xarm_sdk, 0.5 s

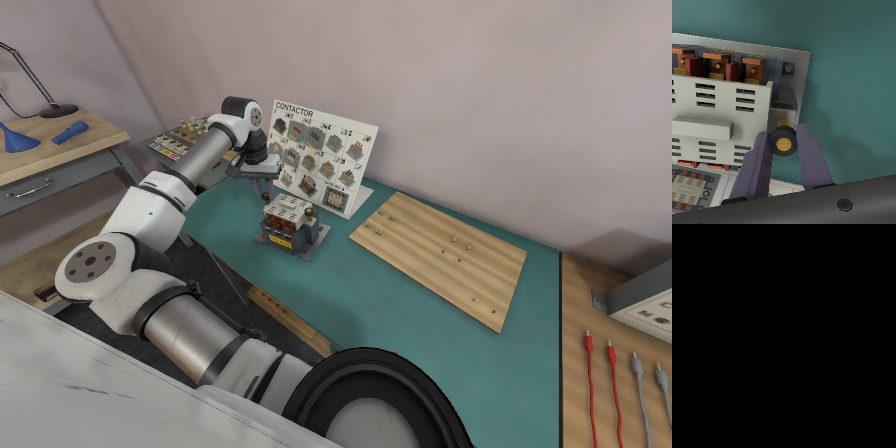R 649 386 136, 0 0 -100, -26 97 0, 23. Base. Head 20 47. Camera 245 27 552, 64 23 -73, 34 -94 0
arm.set_servo_cartesian([648.8, 386.3, 135.9, 179.9, 0.2, -165.0])
arm.set_gripper_position(181)
base.move(0.0, 0.0, 0.0)
head.move(19.8, 47.0)

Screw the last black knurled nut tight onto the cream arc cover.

arm.set_servo_cartesian([649.5, 384.4, 135.9, 179.9, 0.2, -162.8])
arm.set_gripper_position(297)
base.move(0.0, 0.2, 0.0)
